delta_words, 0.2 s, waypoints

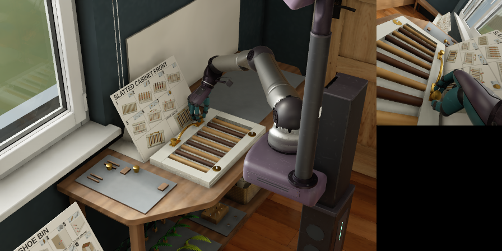R 39 1325 2070, 0 100 0, -74 0 -67, 21, tips 15 25 124, 25 61 126, 7 61 126, -10 40 66, -22 39 60. Base. Camera 1382, -1 55 83, 100 1 0

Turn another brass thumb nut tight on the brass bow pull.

R right 1 down 1 away 1 tipaway 0 close 17t501510498i498494497m499496497r500500497l501500498 B500500500
